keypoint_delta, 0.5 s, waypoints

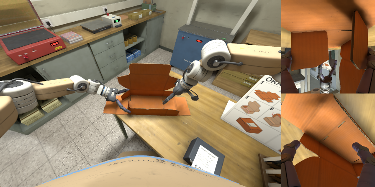R 182 463 337, -15 97 20, -78 0 -63, 114, tips 0 -69 146, 0 61 147. L -65 519 349, 85 52 -3, 4 0 100, 126, tips 0 82 141, 0 -78 142. Base. Head 0 52. Camera 1431, 0 79 62, 100 0 0

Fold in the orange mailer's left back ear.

R500500501472501475529501522t500517500i500477500 L515504516503503494494502495t500496502i500510505 B500500500
